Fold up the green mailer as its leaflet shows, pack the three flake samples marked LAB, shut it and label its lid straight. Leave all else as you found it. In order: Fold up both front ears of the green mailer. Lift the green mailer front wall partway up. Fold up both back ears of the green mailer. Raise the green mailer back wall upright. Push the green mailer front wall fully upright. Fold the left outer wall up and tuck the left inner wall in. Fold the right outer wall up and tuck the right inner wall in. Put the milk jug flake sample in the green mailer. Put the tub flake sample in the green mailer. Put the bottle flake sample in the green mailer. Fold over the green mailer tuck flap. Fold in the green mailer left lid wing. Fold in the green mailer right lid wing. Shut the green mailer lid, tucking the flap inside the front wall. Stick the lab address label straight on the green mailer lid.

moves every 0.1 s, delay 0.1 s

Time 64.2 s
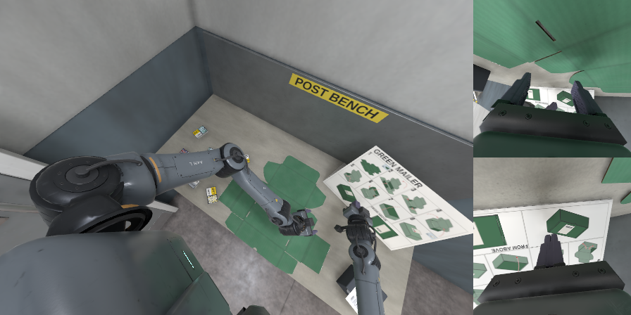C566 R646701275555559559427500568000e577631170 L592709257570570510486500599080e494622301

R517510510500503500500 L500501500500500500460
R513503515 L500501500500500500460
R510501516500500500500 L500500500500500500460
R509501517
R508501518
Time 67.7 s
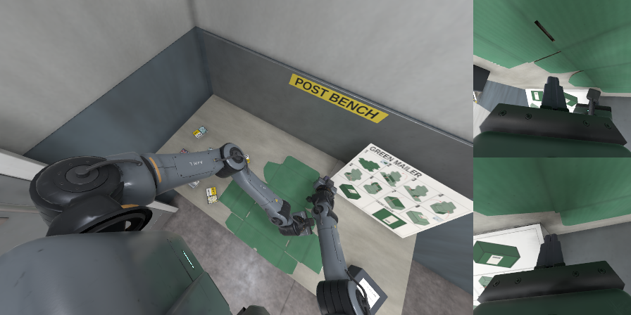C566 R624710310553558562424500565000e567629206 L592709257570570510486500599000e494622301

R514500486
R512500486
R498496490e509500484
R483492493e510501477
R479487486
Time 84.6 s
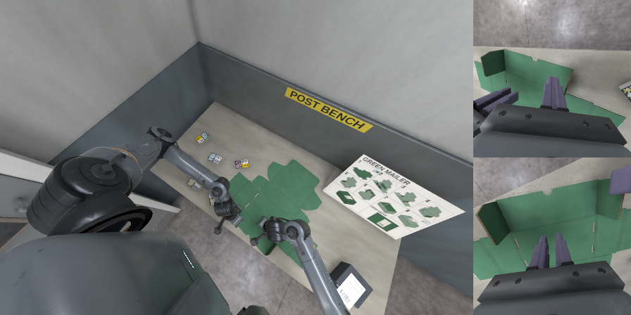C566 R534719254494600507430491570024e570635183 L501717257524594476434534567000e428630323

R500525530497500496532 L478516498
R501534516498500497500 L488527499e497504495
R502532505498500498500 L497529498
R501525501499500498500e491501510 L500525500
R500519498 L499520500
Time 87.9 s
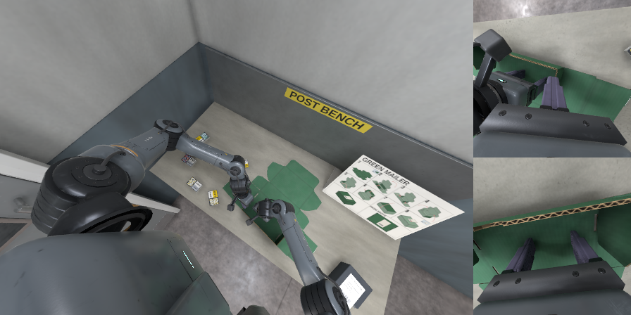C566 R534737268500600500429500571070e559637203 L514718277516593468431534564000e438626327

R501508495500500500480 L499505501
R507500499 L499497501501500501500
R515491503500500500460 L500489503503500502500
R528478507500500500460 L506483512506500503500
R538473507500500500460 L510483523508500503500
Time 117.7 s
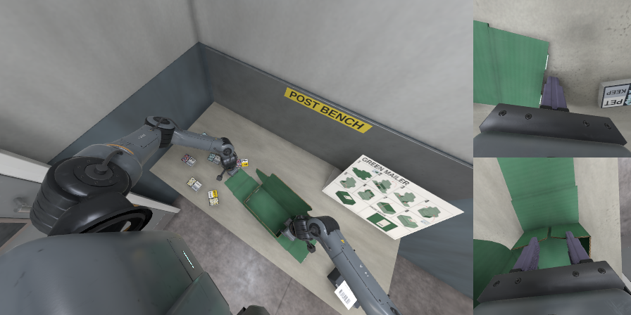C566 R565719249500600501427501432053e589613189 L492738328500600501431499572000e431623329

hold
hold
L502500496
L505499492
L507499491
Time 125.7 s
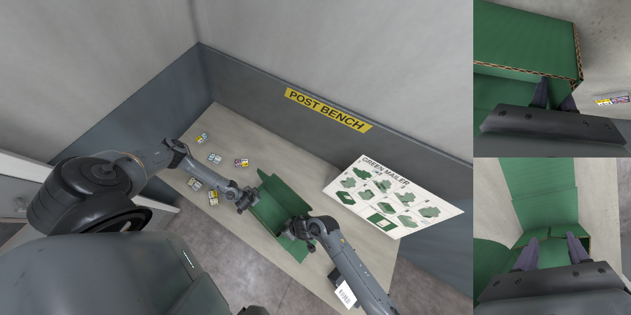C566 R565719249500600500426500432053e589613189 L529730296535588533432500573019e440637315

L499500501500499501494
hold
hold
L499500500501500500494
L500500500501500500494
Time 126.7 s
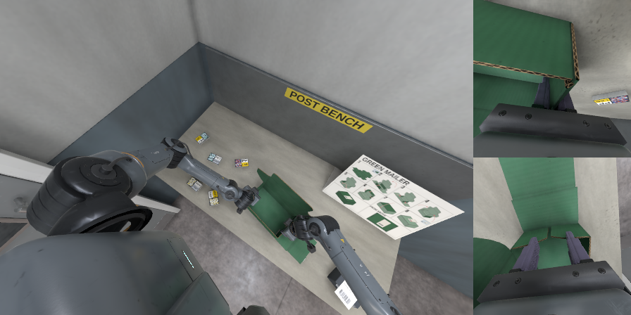C566 R565719249500600500426500432053e589613189 L529730297535588533432500573014e440637315

L497502502505496505508
L495503504510492509500
L493503505512490511508
L493504504512490512508
L494506504510491510508
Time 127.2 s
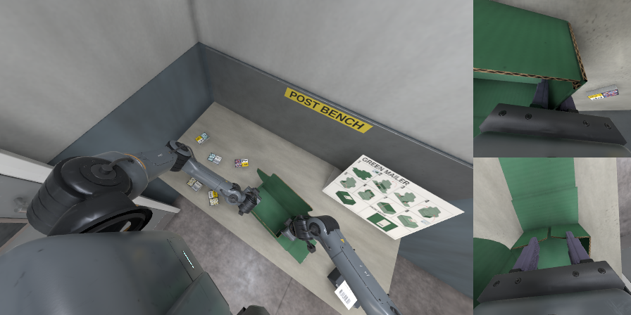C566 R565719249500600500427500432053e589613189 L527731298524587544428486568020e443639313

L495508502506494505508
L496509502504495504508
L496511501503497503508
L496514501503498502508
L496516500502498501508
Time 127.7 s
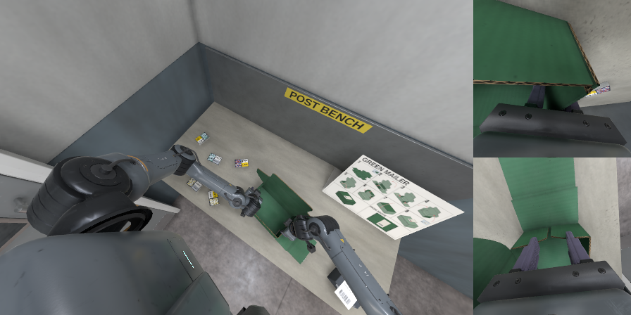C566 R565719249500600500427500432053e589613189 L527732299518585549426479564029e447641309

L496517500502497501508
L496518500502498501508
L497516500503499500508
L497514500503499500500
hold
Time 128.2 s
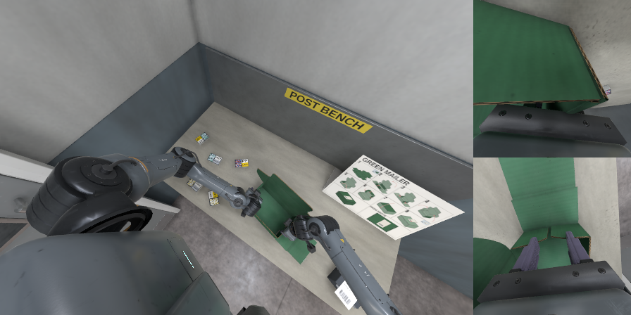C566 R565719249500600500427500432053e589613189 L527734299516586548425478563030e448642307

hold
L497513501504499499511
hold
hold
hold
R496497492 L498506500
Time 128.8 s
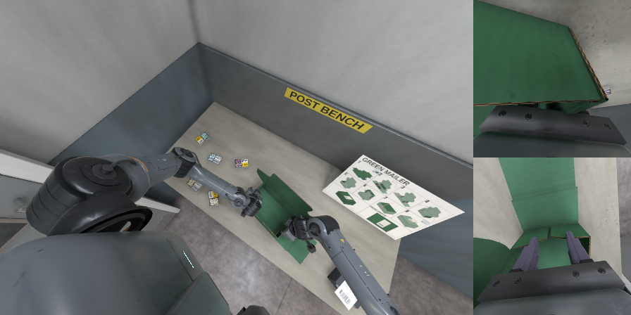C566 R565719249500600500427500432053e589613189 L527734299515586548426478563041e448642307

R497487488500501500492 L498500500
R503485487500507500500 L498496500503499499500
R509489489500513500481 L499494499502500498500
R512495489500517500500 L503495498497503494500
R514500488500519500473 L505498498492506491500e488491515
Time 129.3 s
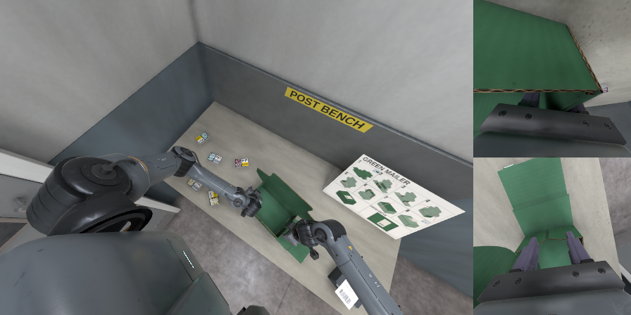C566 R566713244500600500420500440052e592610183 L526732299516585550425477562041e448641309

R515502487500519500500 L504500496490508490500
R516503486500518500490e503497484 L505501496490508490500
R517503486500518500500e503496484 L503504497494505494500
R518503486500519500492 L501506499498502498500
R517503486500519500500 L499508499
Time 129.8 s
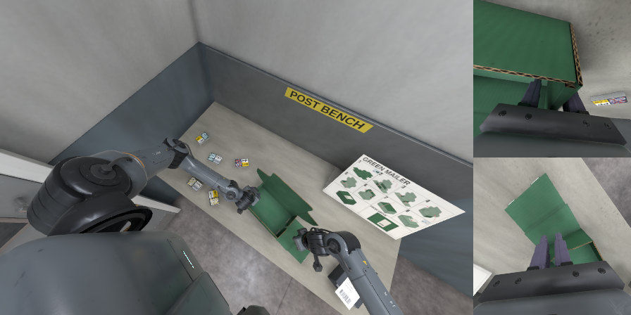C566 R574714237500600500404500472015e593610174 L528732297534588534431499573041e441637315

R516504486500518500495 L497509498
R515505487500518500500 L496508499
R516507486500519500500
R514509486500519500500 L496507499
R513510487500519500500
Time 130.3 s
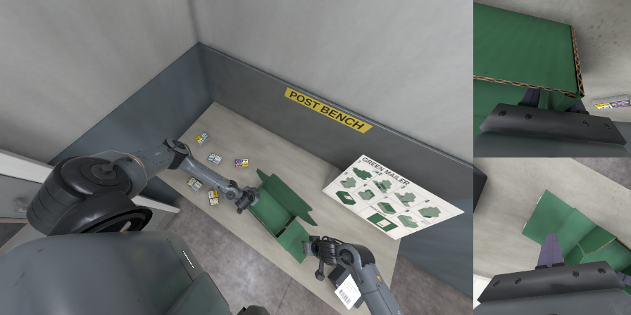C566 R584716229500600500400500508000e593610165 L528733297534588532431500573041e441638314

R512512487500518500500
R512513487500518500500
R511514488500519500500
R511515489500519500500e498503496
R510515489500518500500
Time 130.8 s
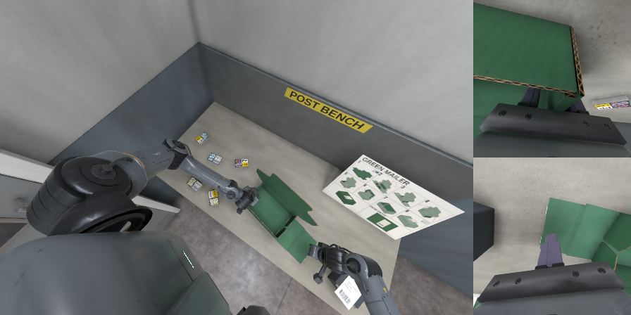C566 R591722223500600500410500543000e591612160 L528733297534589532431500573041e440638314

R510514489500518500500
R508516489500518500500
R507517491500516500500
R505520494500509500500
R503521496
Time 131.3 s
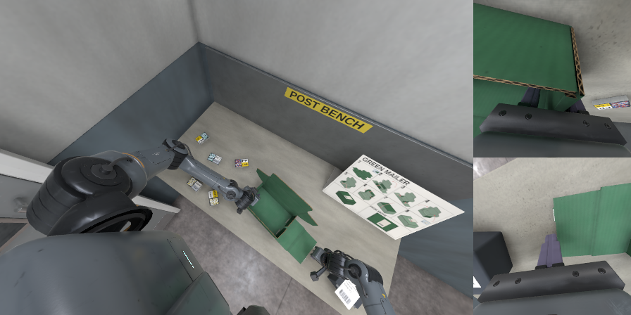C566 R597731217500600500430500571000e589616159 L528733297534589532431500573041e440638314

R501517497
R500510498
R499504499
hold
hold
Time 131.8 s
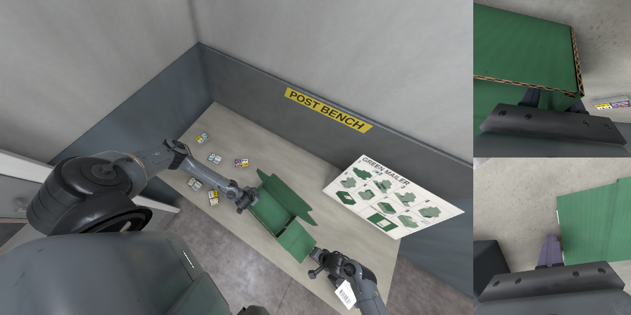C566 R598738216500600500431500573000e587619161 L528733297534589532431500573041e440638314

R496501502 L496508499
R493500505500501500500 L495510499
R490500508
R491500506
R493499504
R493498504
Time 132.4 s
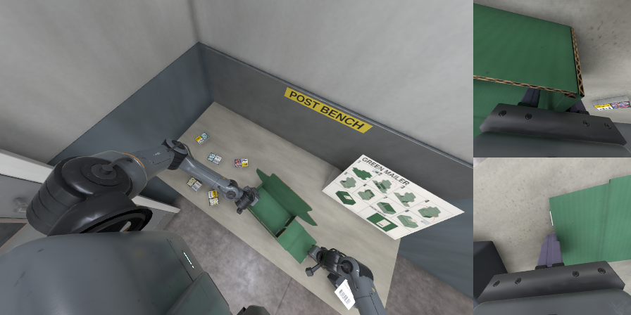C566 R596738218501600499432501573000e586620162 L528734297533589531431500573041e440638314

R493496505503499502500
R493494505504499504500
R492492505504499505500
R492489505504500504500
R492486506503500503500
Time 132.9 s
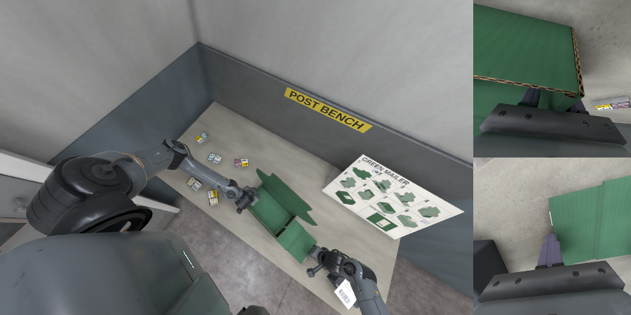C566 R596735219498600502432497573000e587618160 L528734297533589531431500573041e440638314

R491484507
R489482509500499500500e506491501
R486480511498499498500
R484481513498500498500
R485485512498500499500
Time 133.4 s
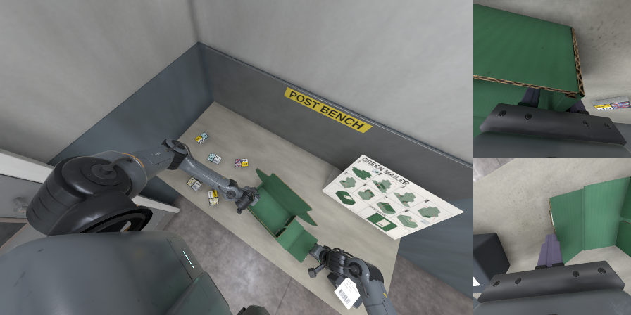C566 R593725222499600502432497573000e589614159 L528734297533589531431500573041e440638314

R498494499501499502500
R512505484505500506500 L495509499
R518523477509500509500
R515536480511500510500 L496508499
R508534488511500510500 L497507499
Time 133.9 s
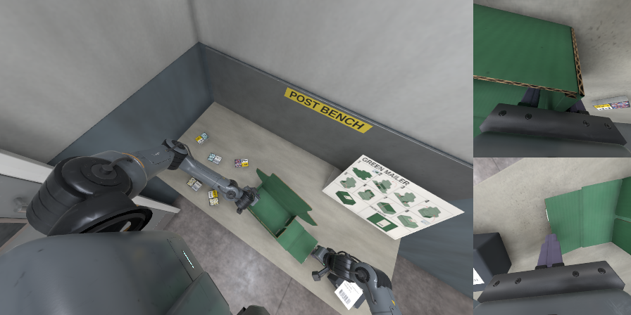C566 R595726219492599508432489573000e589613154 L528734297533589531431500573041e440638314

R501524497511500509500 L497506499
R495512505510500508500
R490502508508500508500 L497506499
R490490509506500507500
R491482507505500505500
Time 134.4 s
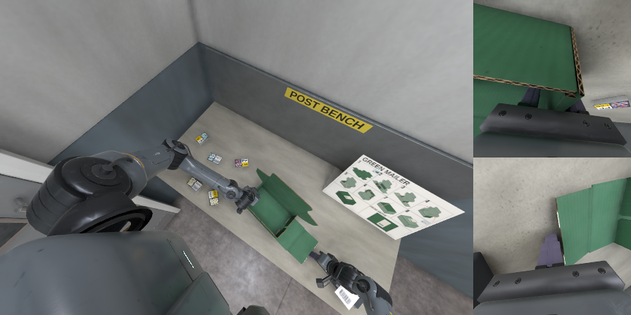C566 R595736219476593527436464568000e586619154 L528733297533589532431500573041e440638314

R491479508
R488482510501500501500 L497506499
R485487513e503495499
R484493514e502498503
R485497514
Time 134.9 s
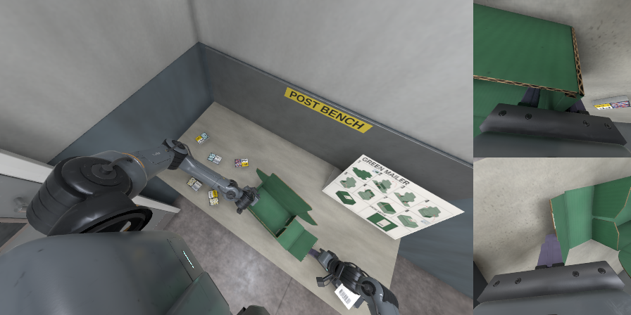C566 R590727224472591531438458566000e587615150 L528734297534589532431500573041e440638314

R487498512501500500517
R488487511504500496500
R489476512507500492536
R486474517510499490500
R483478522512499489540
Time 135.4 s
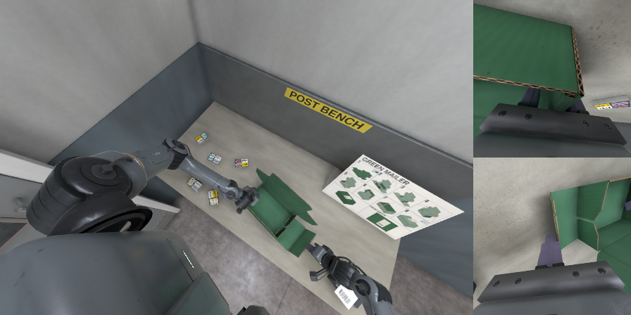C566 R585720231477591535436459565000e587613147 L528733297534589532431500573041e440638314

R482484523513500488540
R483490522511500489532
R489495514507500494500
hold
hold
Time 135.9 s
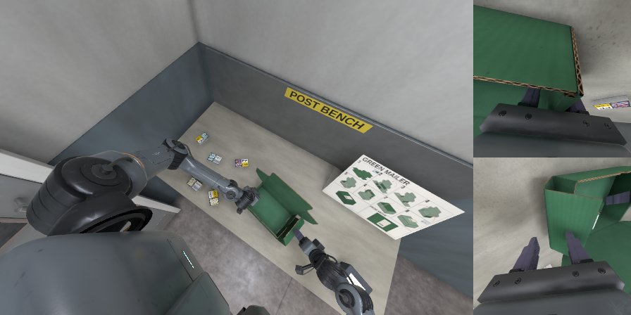C566 R577712242493585552428460556053e584614140 L528733297534589532432500573041e440638314

hold
R488502513500500500511e501506512
R477503525
R472506530
R475509526499500499500
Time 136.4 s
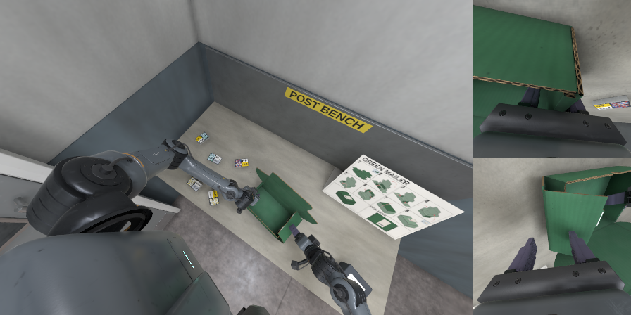C566 R572712248493585553427460556064e584617144 L528733297534589532432500573041e440638314

R480508520
R486508513
R492511507
R497514503499501499497
R500516501496502496500
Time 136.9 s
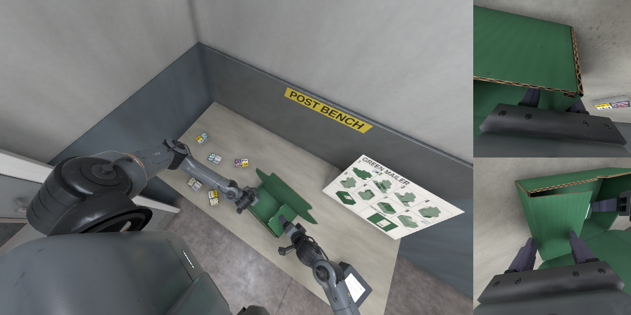C566 R563717258494585552427460556064e581624154 L528733297534589532431500573041e440638314

R501515500494503494494e498506513
R501513499495503492494
R501513499496504491494
R502513498496504491494
R502513497497504491494
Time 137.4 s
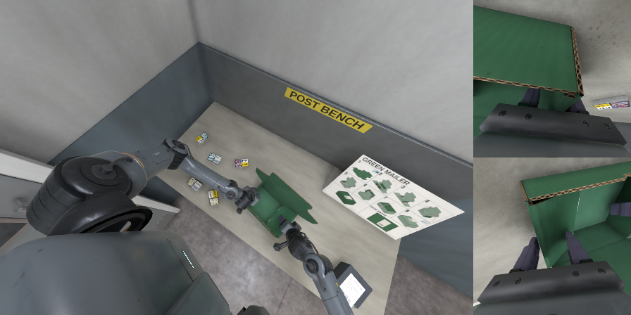C566 R564723258507589545427474563053e579628159 L528733297534589532431500573041e440638314

R503511497497504491494
R503509497497504491494
R504508497497504491494
R505509496496504492494
R507506495496503493494
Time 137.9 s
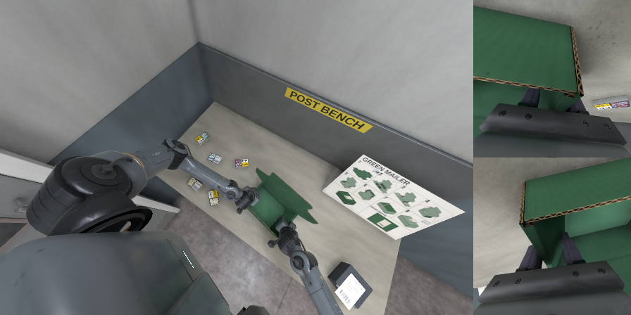C566 R566728257526589538429491569039e576632163 L528733297534589532431500573041e440638314

R508504494497503494494
R506502495499502496494
R505501496499501498494
hold
R505501496499501499494
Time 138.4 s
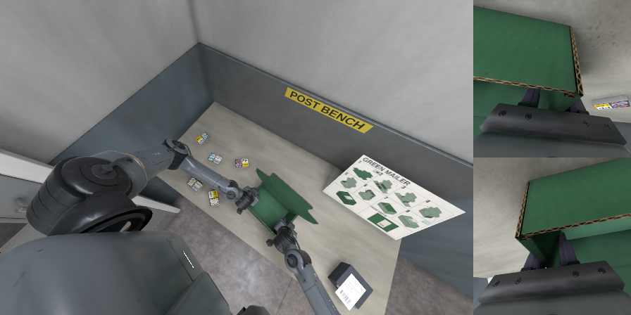C566 R568730256534588534431499572028e575633165 L528733297534589532431500573041e441638314

R505501496499501499494
hold
hold
R504501496498501498494
hold
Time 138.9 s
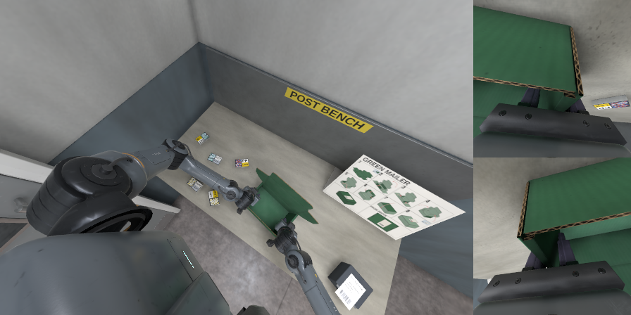C566 R568730256533588535431497572025e575633164 L528733297534589532431500573041e441638314

R504501496498501498504
hold
R504502497497501498504
R503502497497501497490
hold
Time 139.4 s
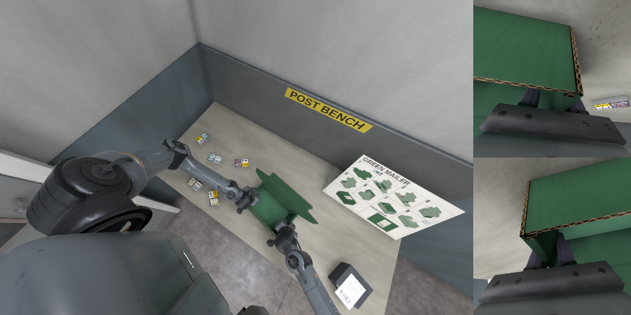C566 R568730256533588535431497572022e575633164 L528733297534589532431500573041e440638314

R502502497498500498490
R502502498498500498491
R502502498498501498492
R501502498498501499492
R501502498498501499492
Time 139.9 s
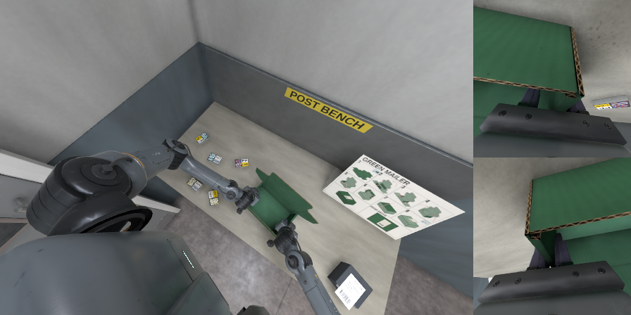C566 R568730255534588534431498572015e575632164 L528733297534589532431500573041e440638314

hold
hold
R503504497494504495508
R504505495490507490500
R505506494487510487500
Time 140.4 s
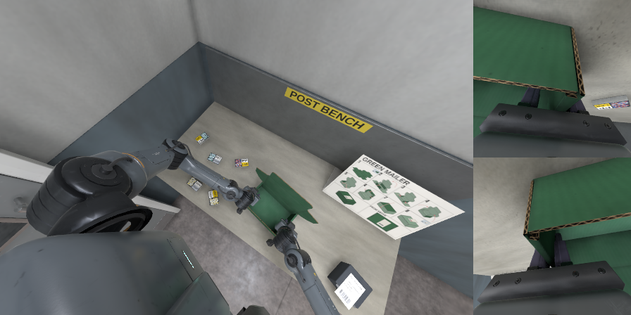C566 R569730255537588530432503574015e574633165 L528733297534589532431500573041e440638314

R504506494487511488508
R504508495490509490508
R503509496494506494508
R502511497496505496508
R501513497497504497508
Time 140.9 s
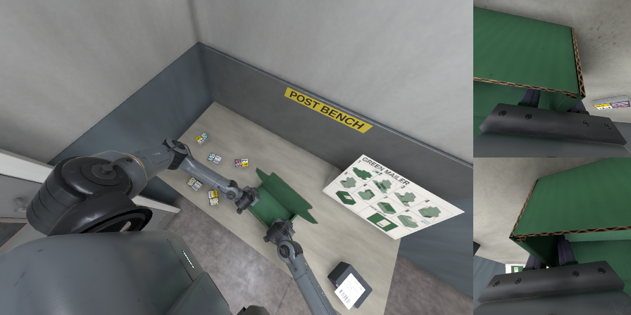C566 R570730254549586516440520578026e570637172 L528733297534589532431500573041e440638314

R501514497498503498508
R500516497499502498508
R499516497499502498508e496502513
R499517497
hold
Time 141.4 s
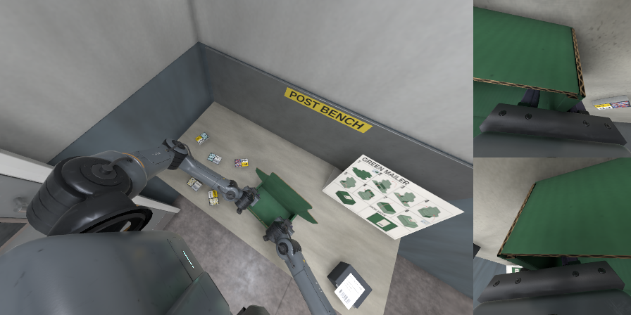C566 R570734253549586514441521578029e569638174 L528734297534589532431500573041e440638314

hold
R500514498
hold
R500514498500502496512
hold
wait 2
